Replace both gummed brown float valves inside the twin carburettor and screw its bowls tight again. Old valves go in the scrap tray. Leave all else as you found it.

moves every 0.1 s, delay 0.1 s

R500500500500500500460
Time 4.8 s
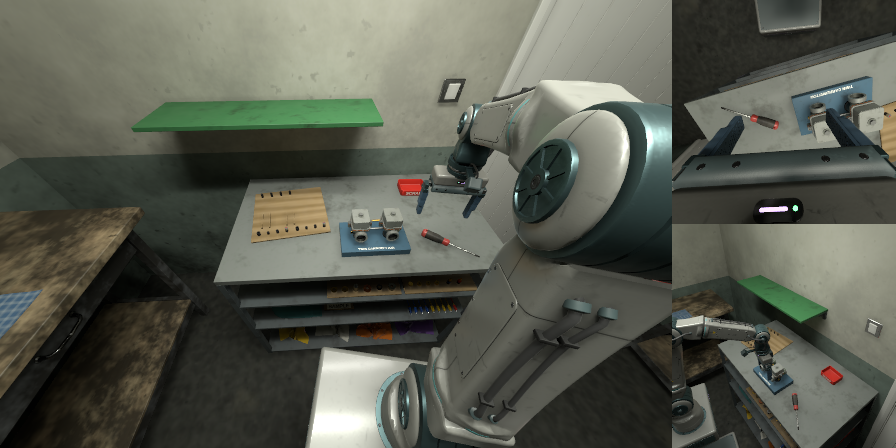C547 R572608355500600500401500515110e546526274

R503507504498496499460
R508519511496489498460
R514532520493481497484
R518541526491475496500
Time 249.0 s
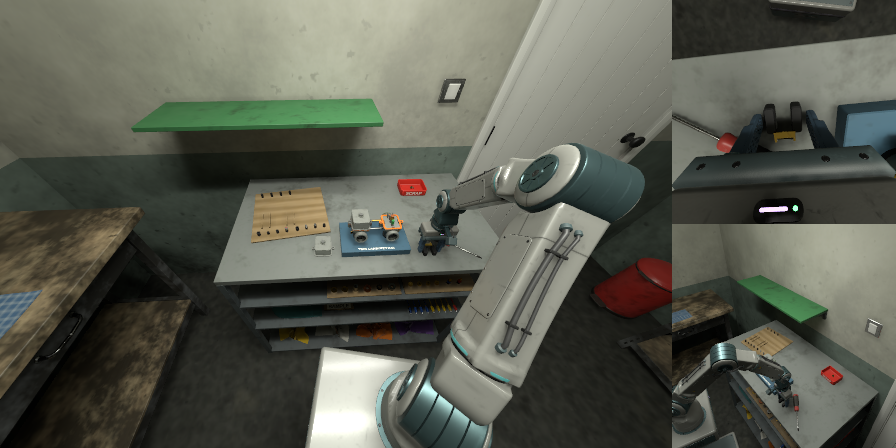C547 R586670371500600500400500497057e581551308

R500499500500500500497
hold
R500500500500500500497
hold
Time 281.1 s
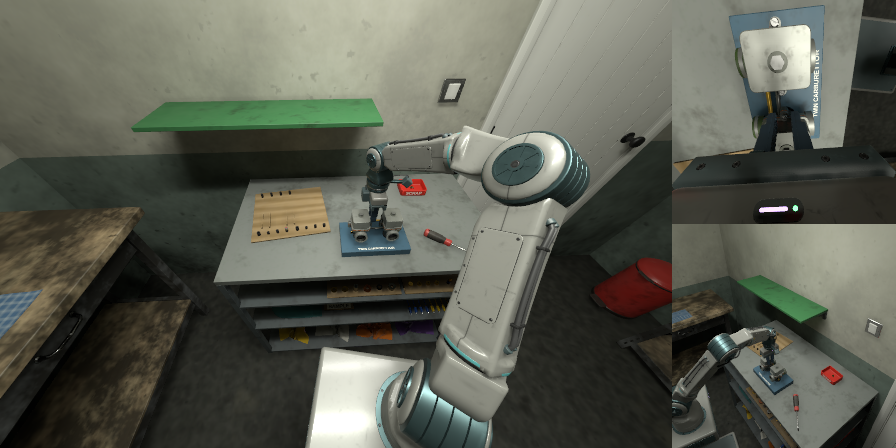C547 R532642385500600500504500400018e569549312

R500505500
hold
hold
R500500500499500500482
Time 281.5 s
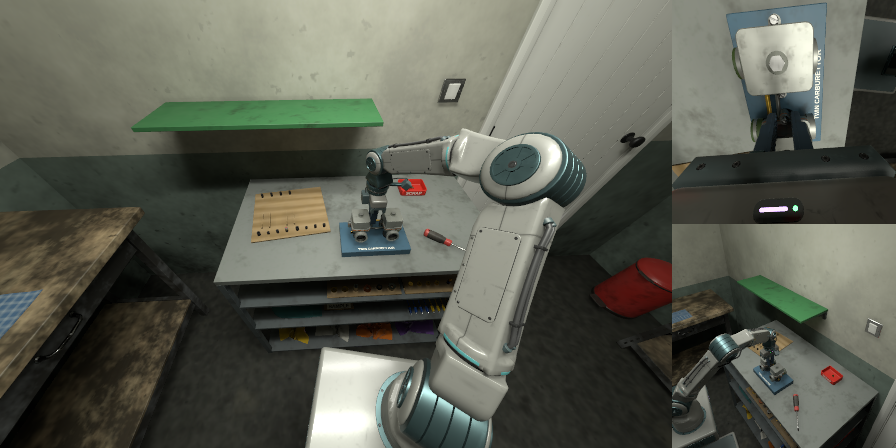C547 R532644385500600500504500400018e569549313

hold
R500500500500500500500
hold
hold
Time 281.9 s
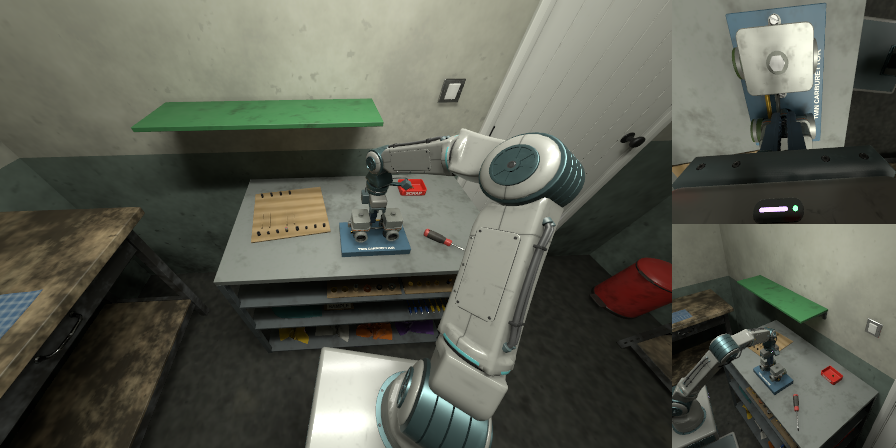C547 R532644385500600499504499400007e569550314

hold
R500496500
R500492500
R500487500
R500484500
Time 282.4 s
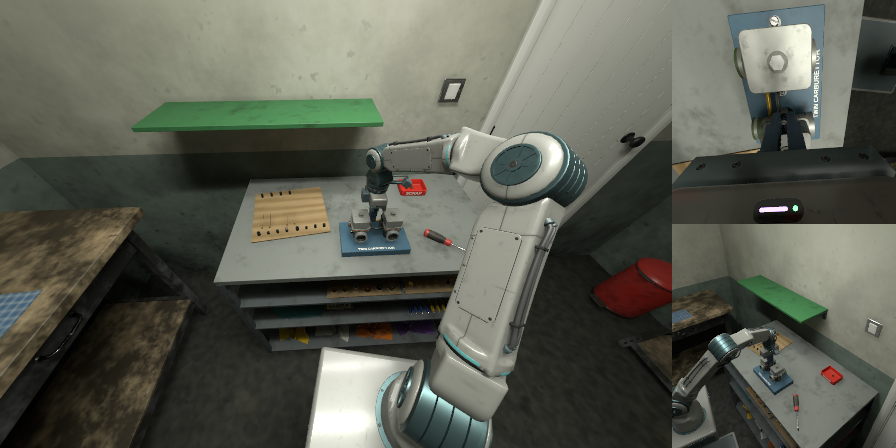C547 R532641385500600499504499400007e569548312

R499476500
R496468501500501500500
R487465503500508500500
R478468506500516500500
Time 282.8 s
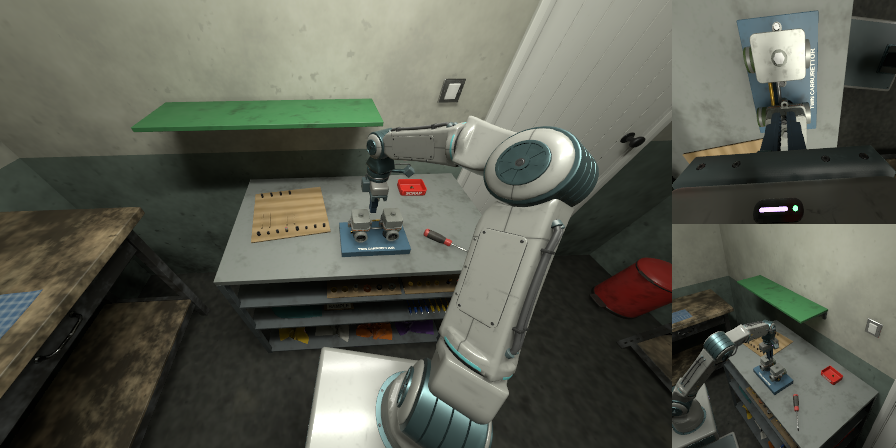C547 R530629386500600500499500400007e566545310

R468477510500527500500
R462487511499536500500
R458495512500540500500e471507517
R454499513500541500500
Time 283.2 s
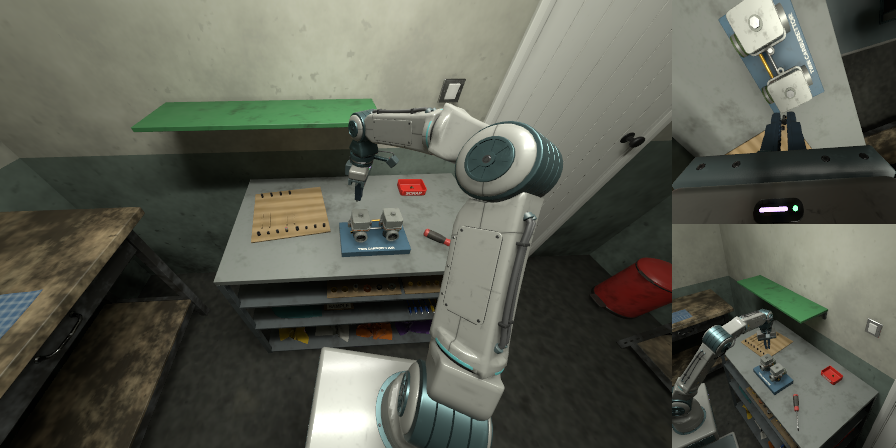C547 R517622390500600499460499408007e558545312

R453500514500541500500
R453501514500541500500
R454502513500541500500
R457505512501540500500
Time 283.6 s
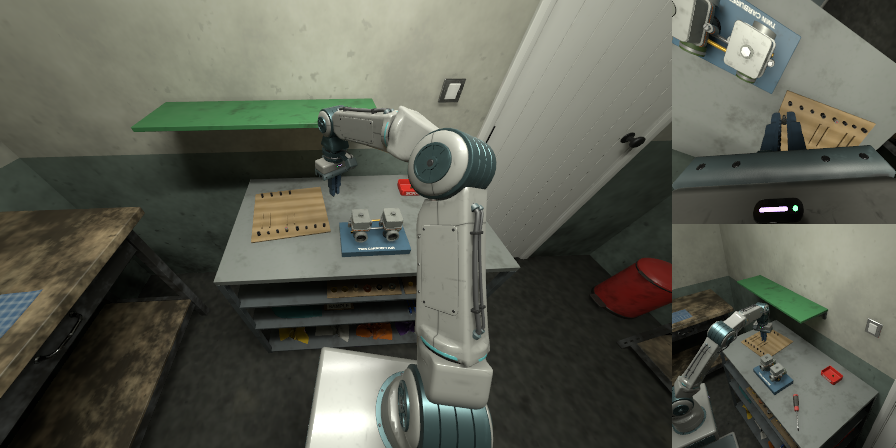C547 R495622396500600499411500454007e539552322

R462512511501536500500
R470522509500530500500
R480539506500518500500
R488553504500507500500e494519514
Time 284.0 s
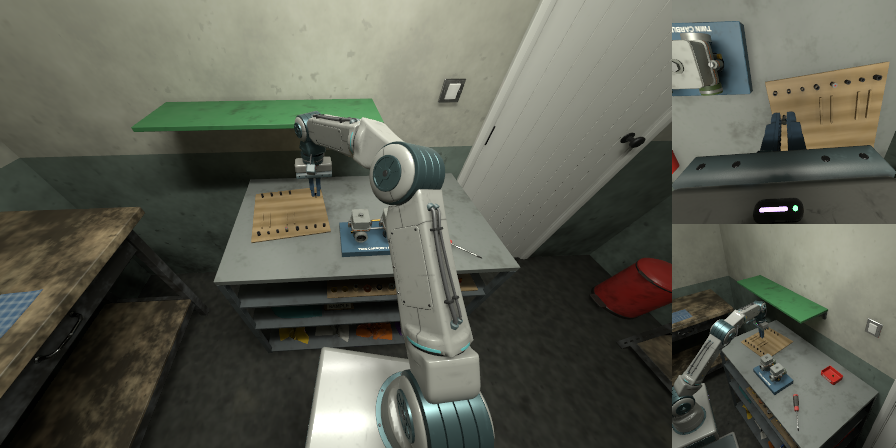C547 R482629400500600499400500493007e530557326

R495559501e499519515
R499558501e500518513
R500549500e499516511
R500537499
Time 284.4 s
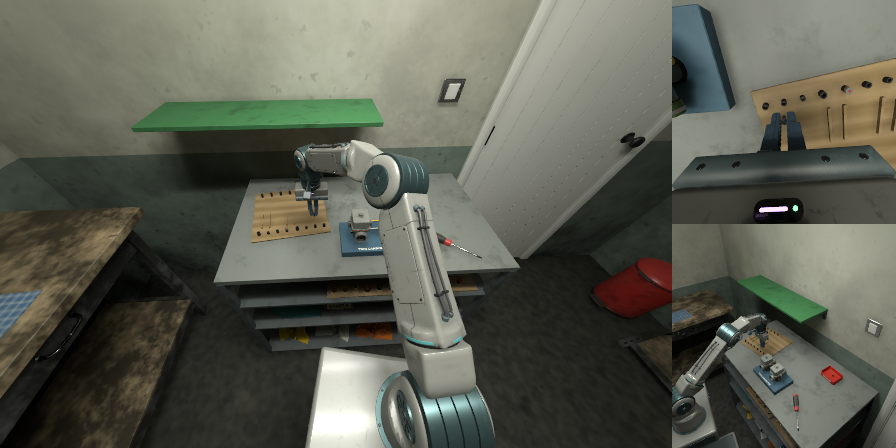C547 R480654401500600499400500496007e528565332

R501520499
hold
hold
hold
R500502500
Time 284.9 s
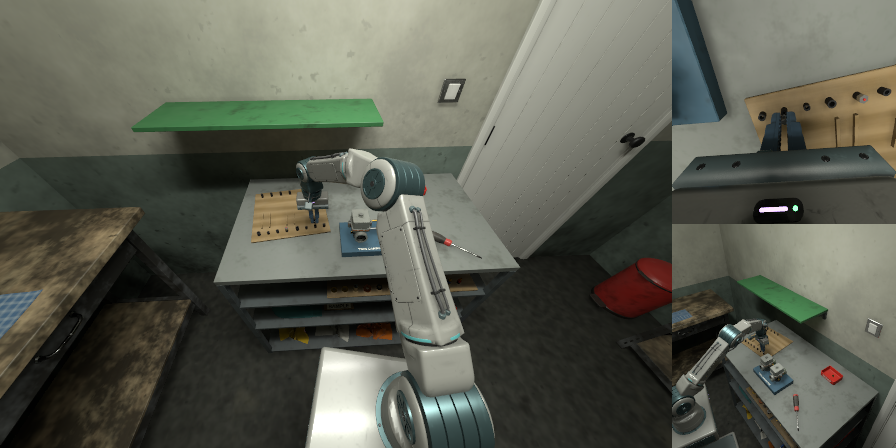C547 R480661400500600499400500496007e527569334

R500504500
R500506500
R500508500
R500509500
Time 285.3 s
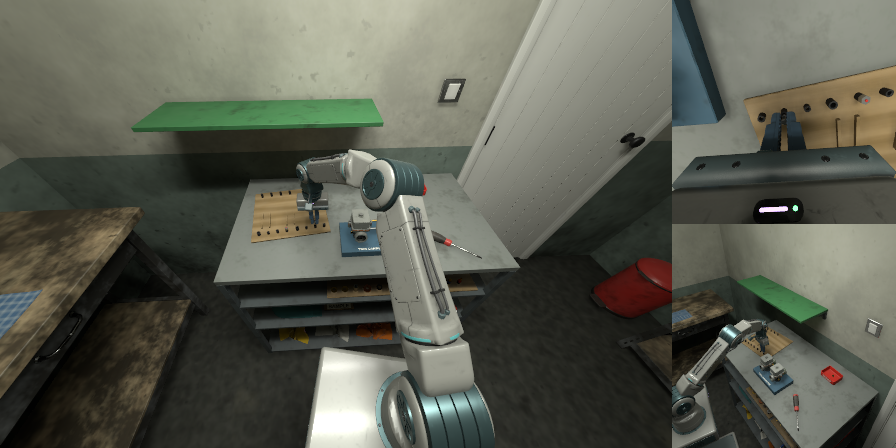C547 R480663400500600499400500496007e527569335

R500509500
R501505500
hold
hold
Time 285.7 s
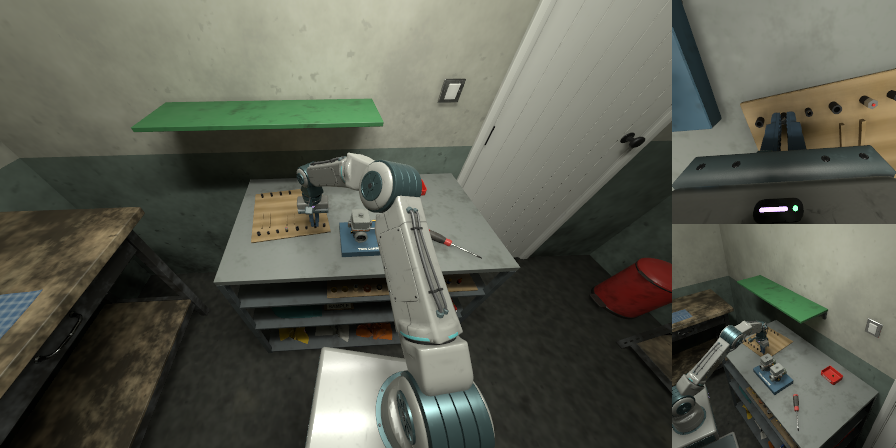C547 R480666400500600499400500496007e527571335

hold
R500500500500500500511
hold
hold
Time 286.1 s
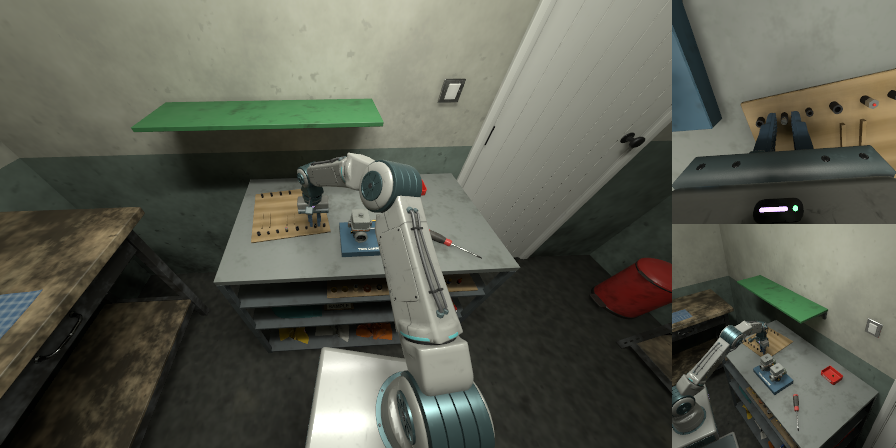C547 R480666400500600499400500496018e527571335

hold
R500499500
R500494500
R501487499500501500500
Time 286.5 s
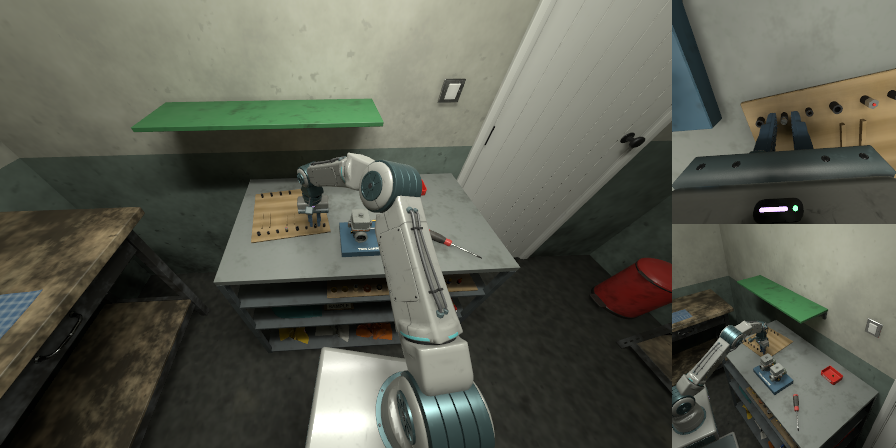C547 R480666400500600499400500496018e527570335

R504481498501505500500
R508477496501511500500
R516475492500522500500
R524475488499533500500
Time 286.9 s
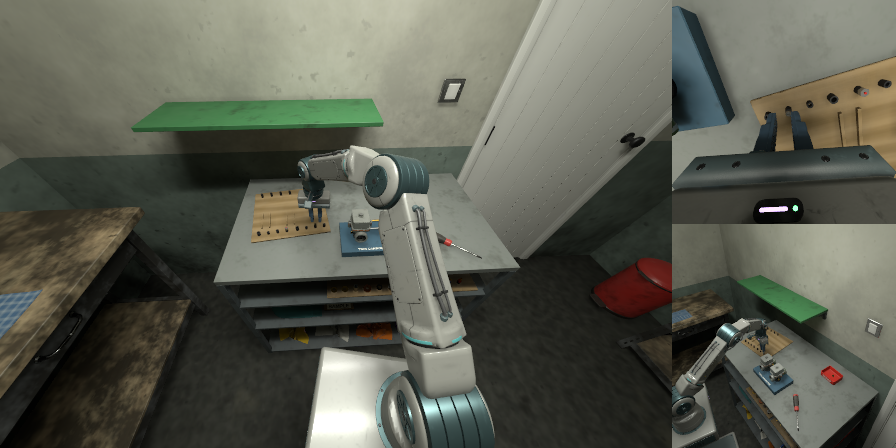C547 R483658399500600500400500508018e528566332

R527475486499538500500
R527476486500539500500
R527476486500538500500
R528476486500538500500e510477477
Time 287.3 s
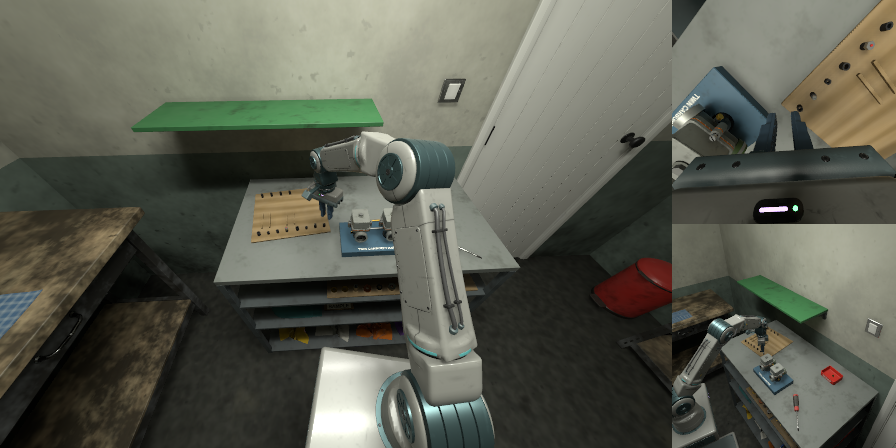C547 R494647394500600500419500559018e532554323

R528475487500539500500e509479478
R527476487499539500500
R525477487499538500500
R524482488500536500500
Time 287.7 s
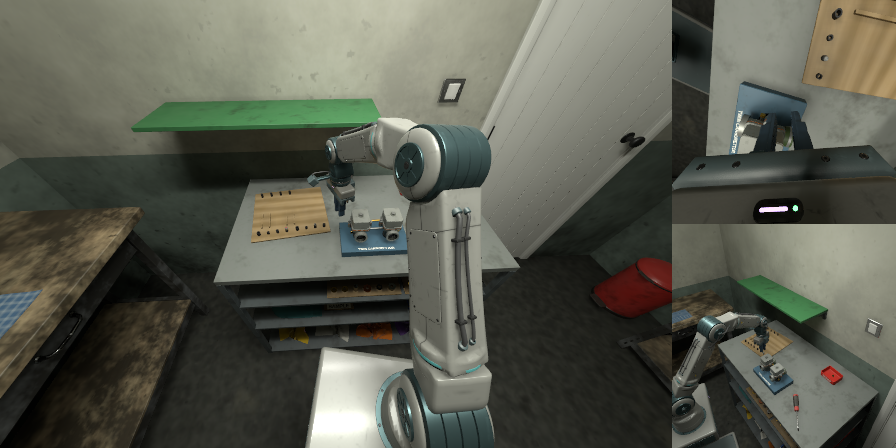C547 R506637388500600500465500594018e535544313

R518496491500525500500
R511509494500513500500
R505511498499505499500
hold
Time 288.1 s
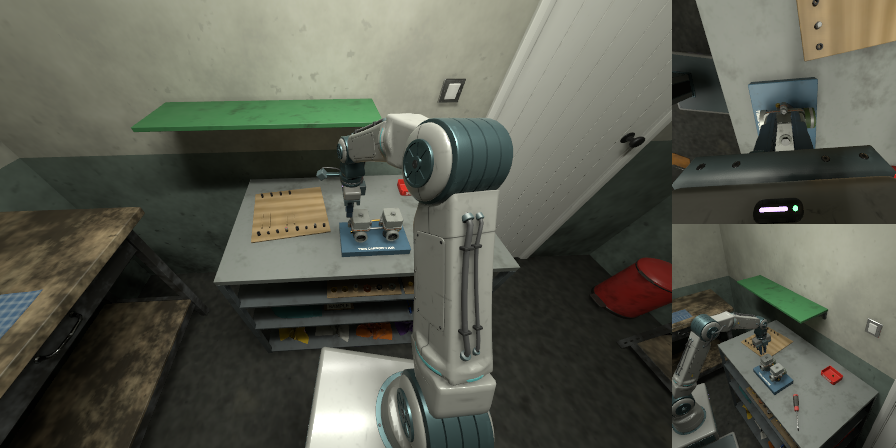C547 R512636384500600500496500600018e536540307

hold
hold
R499505500
R499510500
R500513500
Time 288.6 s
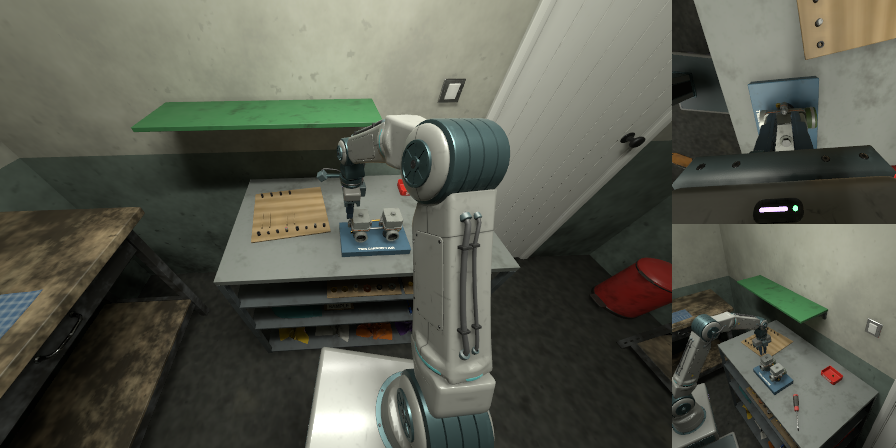C547 R512637384500600499496501600018e535541308

R500514501
R500512500
R500509500
hold
